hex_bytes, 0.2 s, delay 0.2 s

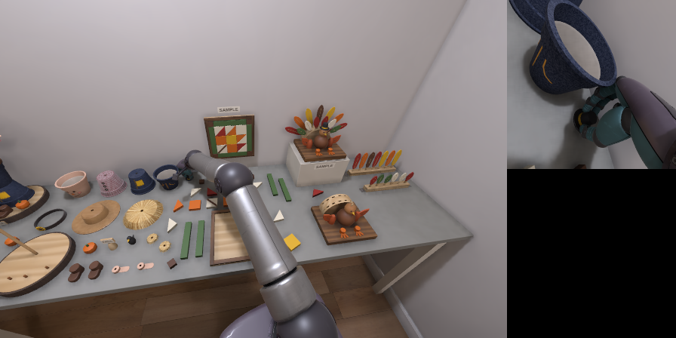R -339 660 730, 1 97 25, -81 -14 57, 19, tips 15 28 125, 24 61 126, 6 62 126, -10 40 66, -22 39 60. Base. Head -20 40. Camera 681, 0 64 77, 100 0 0

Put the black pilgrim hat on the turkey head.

7FA8027BB800800800FCE80180D7F17FA7EF7EE8017EE7F28008007EA8028007EE800800800800800
